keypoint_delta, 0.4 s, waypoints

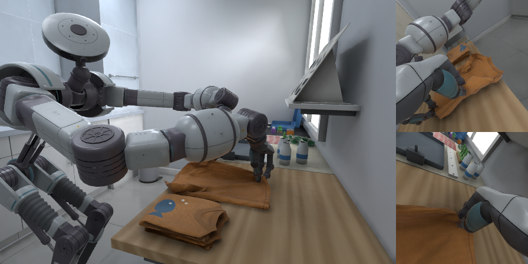R 240 324 802, 1 100 1, 73 -2 69, 0, tips 20 46 154, 31 63 155, 5 62 154. L 66 258 868, -2 100 -6, 28 6 96, 0, tips 19 -47 154, 30 -64 155, 6 -63 153. Base. Camera 358, 0 19 98, 100 -1 0

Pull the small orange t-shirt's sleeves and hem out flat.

R504499507500500501500500500t506536484i497477489m501490494 L516497559494498475494494476t506461482i499526488m501510495 B500500500
